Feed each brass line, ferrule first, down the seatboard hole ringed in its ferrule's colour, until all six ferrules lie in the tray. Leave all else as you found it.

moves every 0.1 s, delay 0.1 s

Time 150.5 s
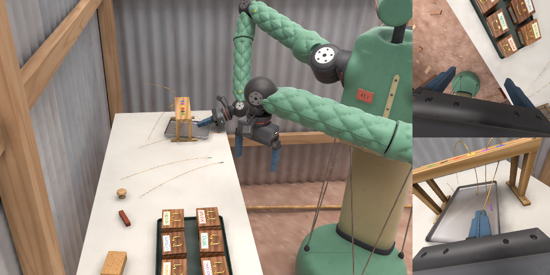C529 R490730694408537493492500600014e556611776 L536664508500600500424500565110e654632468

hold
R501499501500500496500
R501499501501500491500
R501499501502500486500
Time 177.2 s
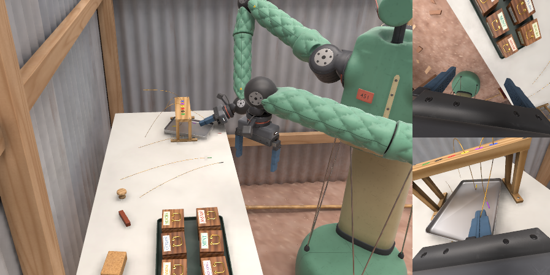C529 R492731697410542493492500600000e554603772 L536664508500600500424500565110e654632468

hold
R502498499
hold
R501498500500500499508
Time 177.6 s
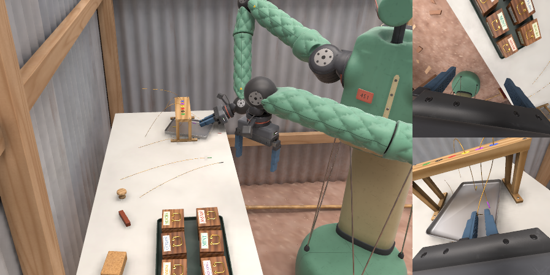C529 R492730697410542493492500600016e554603772 L536664508500600500424500565110e654632468

R501498500500500496500
R502497500500500493500
R503496500501500489500
R503495500501500486500
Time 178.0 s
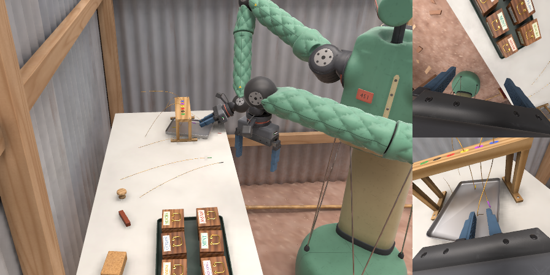C529 R493730697413549493492500600024e557598772 L536664508500600500424500565110e654632468

R504496500501500484500
R503496500501500483500
R503495500501500483500
R503495500501500483500
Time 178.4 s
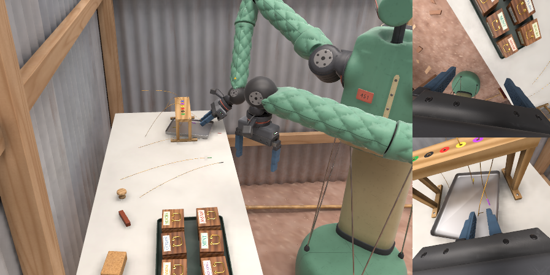C529 R493729697428569494492500600024e560586768 L536664508500600500424500565110e654632468

R502496500501500483500
R502496500502499483500
R502496501502499485500
R503496500501500486500
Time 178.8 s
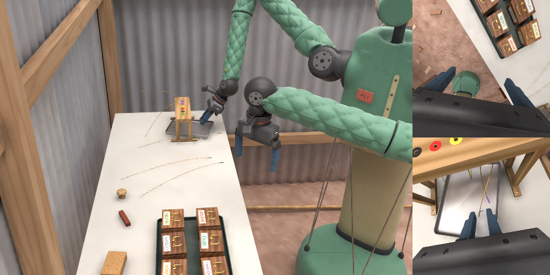C529 R494728697447584496491500600024e556572756 L536664508500600500424500565110e654632468

R502496500500500489500
R502497500500500492500
hold
hold
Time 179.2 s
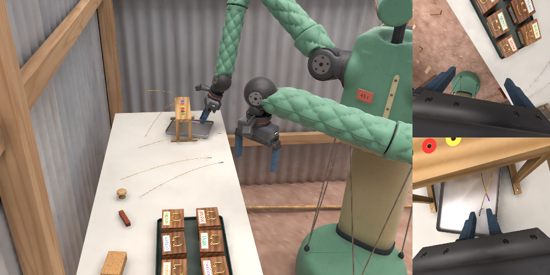C529 R494727697460591496492500600024e552564745 L536665508500600500424500565110e654632468

hold
hold
hold
R501499500500500505496
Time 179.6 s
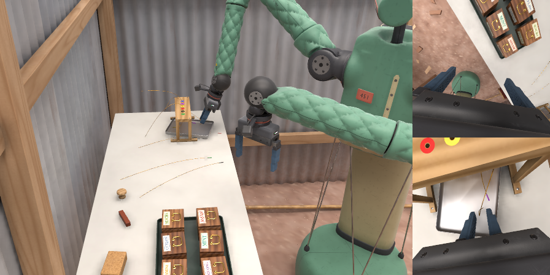C529 R494727697460591496492500600024e552564745 L536664508500600500424500565110e654632468

R501500500500500509500e505524527
R500501500499500514500e507532533
R499500500499500517500
R498501499498500519500
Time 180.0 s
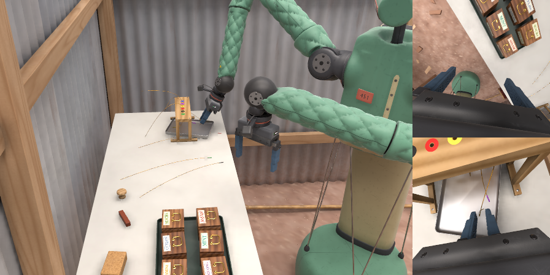C529 R494728697446584496492500600020e557575759 L536664508500600500424500565110e654632468

R497502498498500519500
R496503497499500517500
R494503498499500515500
R493502499499500510500
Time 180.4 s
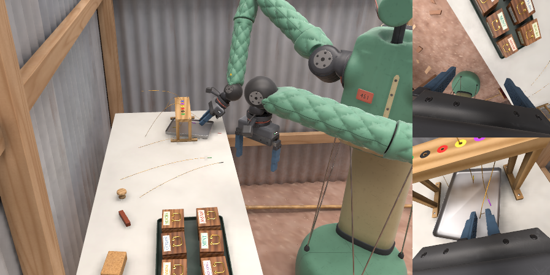C529 R491730696425566494491500600020e559591770 L536664508500600500424500565110e654633468

R493501499499500506500
R495500500
hold
hold
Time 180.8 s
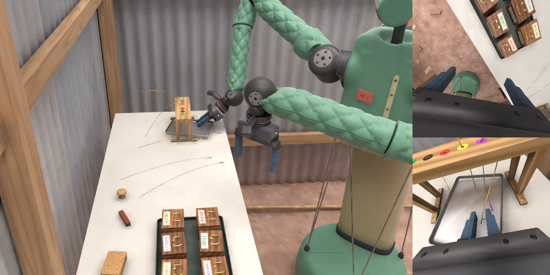C529 R489731696422562493491500600020e557595771 L536665508500600500424500565110e654632468

R502498500500500500494
hold
hold
hold
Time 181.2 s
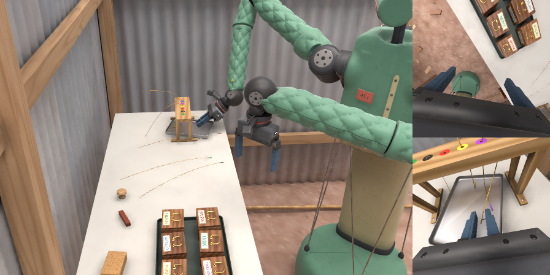C529 R489730696422562493491500600014e558594771 L536664508500600500424500565110e654632468

R501499500500500500495
hold
R501498500500500501497
hold
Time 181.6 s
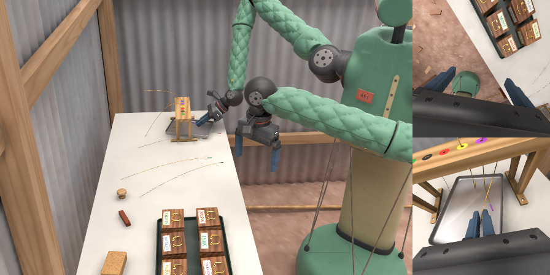C529 R489730696421561493491500600002e557595771 L536664508500600500424500565110e654632468

R502498500500500500497
hold
hold
hold
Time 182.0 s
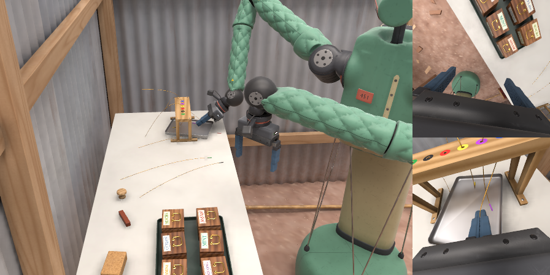C529 R489730696422562493492500600000e557595771 L536664508500600500424500565110e654632468

hold
hold
hold
hold
R501498500
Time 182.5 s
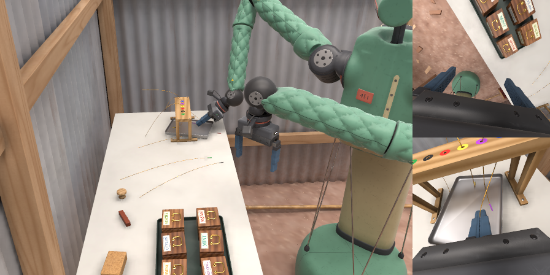C529 R489730696422562493492500600000e557595771 L536664508500600500424500565110e654632468

R501497500503499500500
R501497500514490501500e485494487
R501498500525480502500
R501498500531475503500
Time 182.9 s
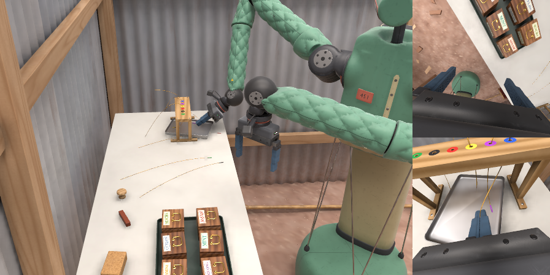C529 R489730696422562494477481595000e554591766 L536664508500600500424500565110e654632468

R501499500532475503500
R502498500532475503500
R502498500532475503500
R502498500532475503500
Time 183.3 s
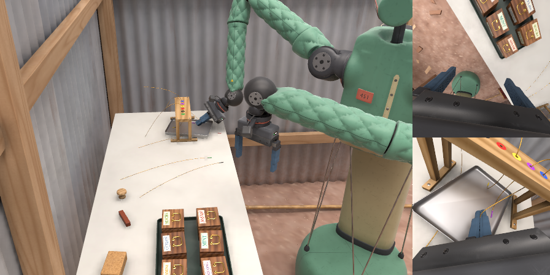C529 R489730696422562494448441562000e546584757 L536665508500600500424500565110e654632468

R501498501530477503500e478490473
R501498500519485502500
hold
hold
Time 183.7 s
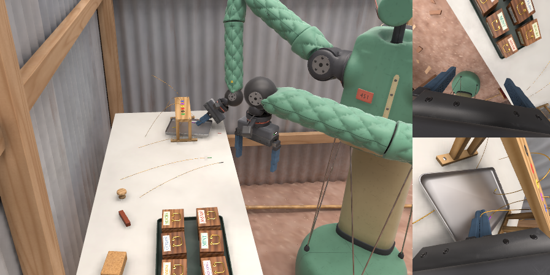C529 R489730696422562493439426529000e541580750 L536665508500600500424500565110e654632468

R502498501500500500500
R502498501
hold
hold
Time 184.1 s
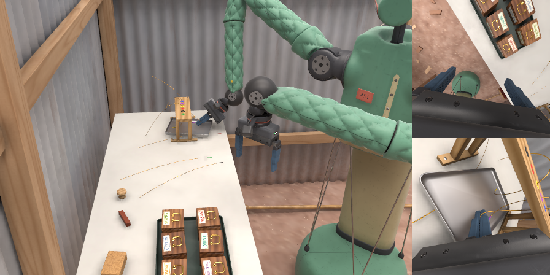C529 R489730696422562493439426529000e541580750 L536664508500600500424500565110e654632468

hold
hold
hold
hold
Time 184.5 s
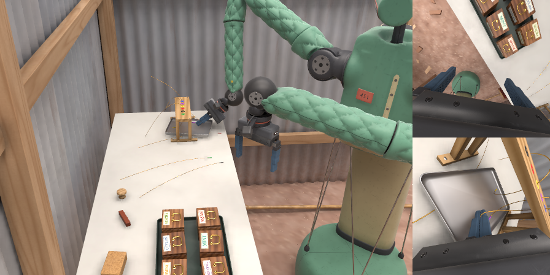C529 R489730696422562493439426529000e541580750 L536665508500600500424500565110e654632468

hold
hold
R501498500516488502500
R501498500531476503500
R501498500536472503500
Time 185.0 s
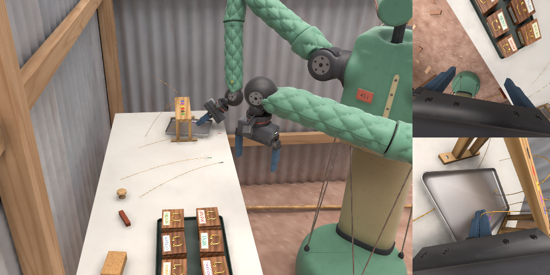C529 R489730696421562494438422510000e538578744 L536664508500600500424500565110e654632468

R502498500534473503500e477492464
R502498500522483502500
hold
hold
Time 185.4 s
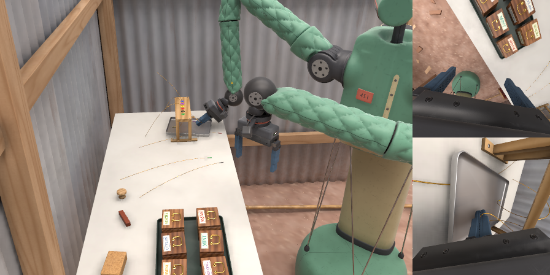C529 R489730696422562494445426461000e532574735 L536665508500600500424500565110e654632468

R502499501
hold
hold
hold
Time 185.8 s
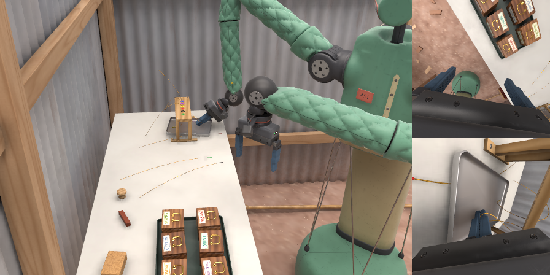C529 R489730696422562493445426462000e532575735 L536664508500600500424500564110e654632468

hold
hold
hold
hold
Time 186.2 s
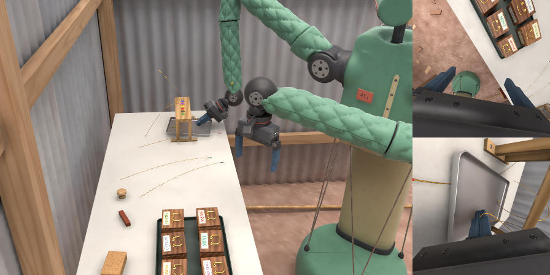C529 R489730696422562494445426462000e532575735 L536665508500600500424500564110e654632468

hold
hold
hold
hold
hold
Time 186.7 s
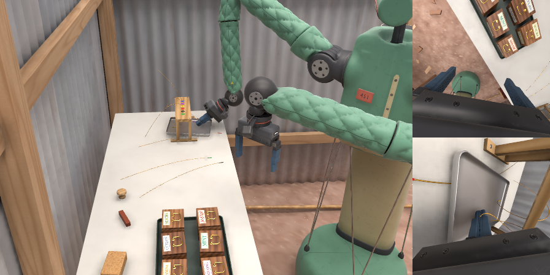C529 R489730696422562494445426462000e532575735 L536664508500600500424500564110e654632468

hold
hold
R501498501512491501500
R501498501522483502500
R502498500517487502500
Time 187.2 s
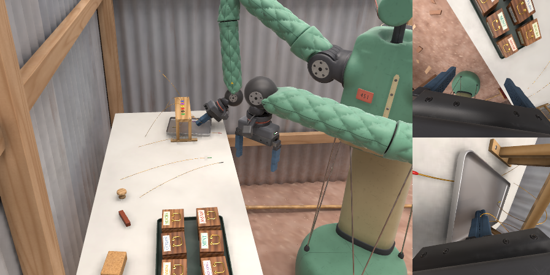C529 R489730696422562494451433444000e530573730 L536664508500600500424500565110e654632468

hold
R501498501501499500500 L502498501
hold
hold
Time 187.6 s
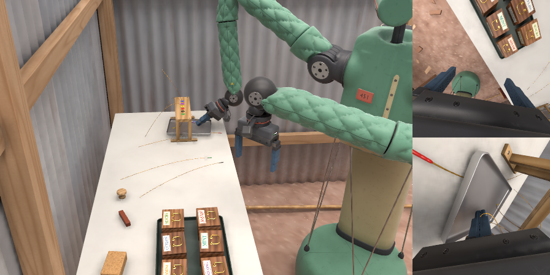C529 R489730696422562493454436439000e529573728 L536664508500600500424500565110e654632468

hold
hold
hold
R502498500502499501500
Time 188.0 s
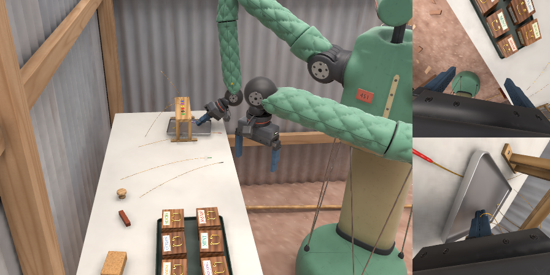C529 R489730696422562494454436439000e529573728 L536665508500600500424500565110e654632468

R502498501511491501500
R501498501520484502500e485499472 L502498500
R501498499516488502500
R502499499
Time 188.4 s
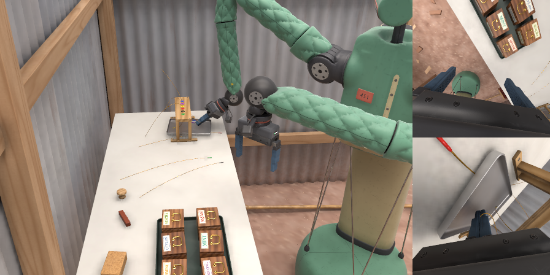C529 R489730696421562494466449421000e525572720 L536665508500600500424500565110e654632468

R501498501501499500500
hold
L502498501
hold
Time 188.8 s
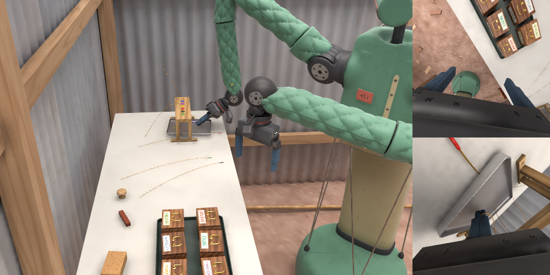C529 R489730696421562494467450420000e525572720 L536664508500600500424500565110e654632468

hold
hold
hold
R502498500
